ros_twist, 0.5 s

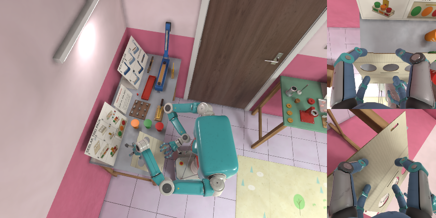R 375 -22 32, 86 41 -31, 34 1 94, 75, tips 0 -44 123, 44 0 123, 0 45 123, -45 0 123. L 568 19 214, 28 -8 -95, 50 -84 22, 80, tips 0 47 124, 47 0 123, 0 -47 123, -47 0 123. Base. Camera 398 407 1625, -2 -46 -89, -100 3 1

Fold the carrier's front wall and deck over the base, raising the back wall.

right_twist: {linear: {x: 0.000, y: -0.001, z: 0.000}, angular: {x: 0.00, y: 0.00, z: 0.00}}
right_gripper: {position: 0.078}
right_thumb: {thumb_x: 0.000, thumb_y: -0.002, thumb_z: 0.000}
right_index: {index_x: 0.000, index_y: 0.000, index_z: 0.000}
right_middle: {middle_x: 0.000, middle_y: 0.000, middle_z: 0.000}
right_ring: {ring_x: 0.000, ring_y: 0.000, ring_z: 0.000}
left_twist: {linear: {x: 0.026, y: -0.008, z: -0.081}, angular: {x: 0.02, y: 0.06, z: 0.00}}
left_gripper: {position: 0.065}
left_thumb: {thumb_x: 0.000, thumb_y: -0.013, thumb_z: 0.000}
left_index: {index_x: -0.013, index_y: 0.000, index_z: 0.000}
left_middle: {middle_x: 0.000, middle_y: 0.013, middle_z: 0.000}
left_ring: {ring_x: 0.013, ring_y: 0.000, ring_z: 0.000}
cmd_vel: {linear: {x: 0.000, y: 0.000}, angular: {z: 0.000}}
